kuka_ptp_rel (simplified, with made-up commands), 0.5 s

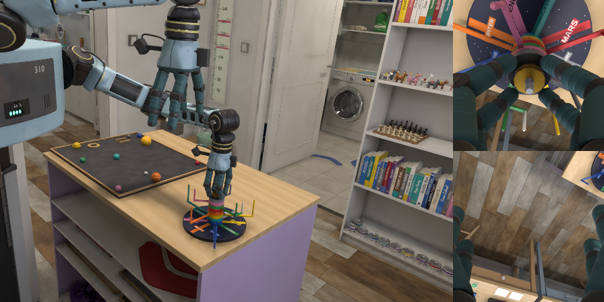R joints 128 4 -124 43 -44 100 122, 563 -93 1219, 0 0 -100, 0 100 0, 112, tips 19 -66 131, 19 66 131, -19 66 131, -19 -66 131. L joints 57 35 -54 76 -120 97 118, 555 243 897, 0 0 -100, 5 100 0, 20, tips 18 18 131, 19 -18 131, -19 -18 131, -19 18 131. Torso joints 724. Base. Camera 832 -709 1400, -25 90 -35, 95 29 9

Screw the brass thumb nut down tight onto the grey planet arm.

L: PTP_REL {A1 -2.39, A2 -1.51, A3 4.06, A4 0.08, A5 -3.43, A6 1.74, A7 36.61}
L: GRIP(2.2)
L: SET_thumb({thumb_x 0.0, thumb_y -9.5, thumb_z 0.1})
L: SET_index({index_x 0.0, index_y 9.8, index_z 0.2})
L: SET_middle({middle_x 0.0, middle_y 11.0, middle_z 0.0})
L: SET_ring({ring_x 0.0, ring_y -9.1, ring_z 0.0})
